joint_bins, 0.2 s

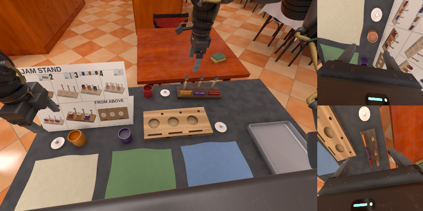R joints 118 15 -129 69 -70 36 59, 635 -235 222, 0 0 -100, 99 -13 0, 110. L joints 136 48 -128 136 -68 19 -100, 390 321 212, 1 0 -100, 100 -3 1, 80. Torso joints 657. Base. Head -7 53. Camera 124 -9 585, 60 -7 -80, -12 -99 0

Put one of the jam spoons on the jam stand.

128 127 128 128 127 128 128 255 128 128 128 128 128 128 128 185 128 128 128 128 128 128
